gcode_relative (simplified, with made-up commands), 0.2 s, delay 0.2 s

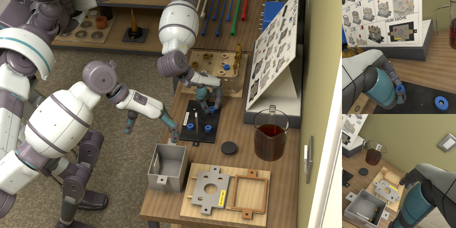R 579 -380 1118, 0 0 -100, 100 0 0, 119, tips 21 -14 152, 30 130 154, 6 130 155. L 703 -5 883, 12 -15 -98, -77 -64 0, 7, tips 22 -39 153, 23 -77 155, 9 -55 81. Base. Camera 934 -1412 2238, -19 69 -70, 98 20 -7

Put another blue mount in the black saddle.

T2 G91 G1 X-0.4 Y0.0 Z-0.5 A0.0 B0.0 C0.0 S0.0
T2 M100 (thumb) 0.0 -1.0 0.0
T2 M100 (middle) 0.0 -0.4 -1.2
